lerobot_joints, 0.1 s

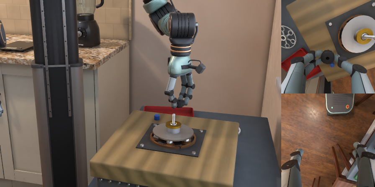R joints 13 -8 98 -8 -112 -91, 478 -196 206, 0 0 -100, 0 100 0, 126, tips 0 -75 146, 12 74 147, -12 74 147. L joints -3 33 104 33 -99 135, 404 389 176, 0 1 -100, 61 -79 0, 26, tips 0 22 146, 12 -21 146, -12 -21 146. Torso joints 886. Base. Camera 1406 94 561, -93 16 -33, 17 99 1
{"right_j1.pos": 13.2, "right_j2.pos": -7.5, "right_j3.pos": 98.3, "right_j4.pos": -7.9, "right_j5.pos": -111.5, "right_j6.pos": -91.2, "right_grip.pos": 100, "right_thumb_x.pos": 0.0, "right_thumb_y.pos": -74.9, "right_thumb_z.pos": 145.6, "right_index_x.pos": 11.5, "right_index_y.pos": 73.6, "right_index_z.pos": 146.7, "right_middle_x.pos": -11.5, "right_middle_y.pos": 73.6, "right_middle_z.pos": 146.7, "left_j1.pos": -2.9, "left_j2.pos": 33.1, "left_j3.pos": 104.3, "left_j4.pos": 33.0, "left_j5.pos": -98.8, "left_j6.pos": 135.5, "left_grip.pos": 20, "left_thumb_x.pos": 0.0, "left_thumb_y.pos": 22.0, "left_thumb_z.pos": 145.5, "left_index_x.pos": 11.5, "left_index_y.pos": -21.2, "left_index_z.pos": 146.3, "left_middle_x.pos": -11.5, "left_middle_y.pos": -20.5, "left_middle_z.pos": 146.2, "t1.pos": 886.3, "forward.pos": 0.0, "left.pos": 0.0, "turn_left.pos": 0.0}

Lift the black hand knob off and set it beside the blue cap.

{"right_j1.pos": 13.4, "right_j2.pos": -7.5, "right_j3.pos": 98.0, "right_j4.pos": -7.8, "right_j5.pos": -111.4, "right_j6.pos": -91.1, "right_grip.pos": 100, "right_thumb_x.pos": 0.0, "right_thumb_y.pos": -74.9, "right_thumb_z.pos": 145.6, "right_index_x.pos": 11.5, "right_index_y.pos": 73.6, "right_index_z.pos": 146.8, "right_middle_x.pos": -11.5, "right_middle_y.pos": 73.6, "right_middle_z.pos": 146.8, "left_j1.pos": -6.1, "left_j2.pos": 32.5, "left_j3.pos": 101.5, "left_j4.pos": 32.1, "left_j5.pos": -93.5, "left_j6.pos": 118.8, "left_grip.pos": 9, "left_thumb_x.pos": 0.0, "left_thumb_y.pos": -0.4, "left_thumb_z.pos": 136.6, "left_index_x.pos": 11.5, "left_index_y.pos": -4.9, "left_index_z.pos": 140.9, "left_middle_x.pos": -11.5, "left_middle_y.pos": -4.7, "left_middle_z.pos": 141.0, "t1.pos": 886.3, "forward.pos": 0.0, "left.pos": 0.0, "turn_left.pos": 0.0}
